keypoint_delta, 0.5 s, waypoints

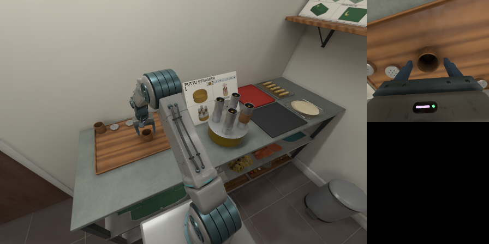R -224 654 583, -1 100 0, -96 -1 -27, 82. Base. Head -23 44. Camera 1545, 0 70 71, 100 0 0

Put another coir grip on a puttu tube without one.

R500518500499500501499500501 B500500500
